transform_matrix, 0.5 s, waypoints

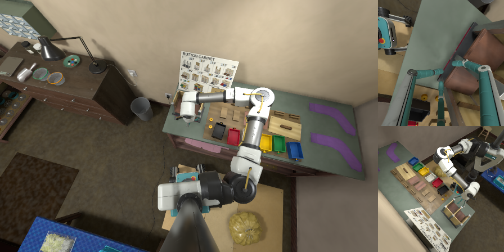R 496 -58 65, 19 -8 -98, 90 -40 20, 42, tips 0 1 197, 35 20 199, -35 21 200. Base. Camera 97 -10 1031, 35 -3 -94, -9 -100 0
matrix: 0.404 0.895 0.187 0.496 0.915 -0.396 -0.083 -0.058 0.000 0.205 -0.979 0.065; gripper: 0.042; thumb: 0.000 0.001 0.197; index: 0.035 0.020 0.199; middle: -0.035 0.021 0.200
base: 0.000 0.000 0.000

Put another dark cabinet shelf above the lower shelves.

matrix: 0.796 0.590 0.134 0.425 0.601 -0.798 -0.057 -0.128 0.074 0.126 -0.989 0.079; middle: -0.035 0.020 0.200
